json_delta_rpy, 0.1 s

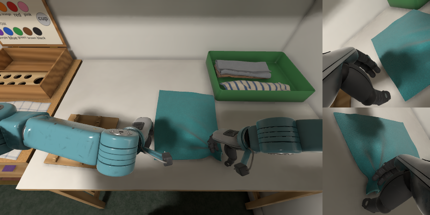R 358 -193 24, -20 -10 -97, 86 46 -23, 44, tips 15 17 124, 21 76 125, 4 76 125. L 389 40 65, 3 -11 -99, -100 1 -4, 45, tips 15 -17 124, 21 -77 125, 4 -77 125. Base. Head 0 52. Camera 166 0 520, 62 0 -78, 0 -100 0

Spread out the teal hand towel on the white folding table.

{"right": {"position": {"x": -3.9, "y": -1.7, "z": 0.4}}}
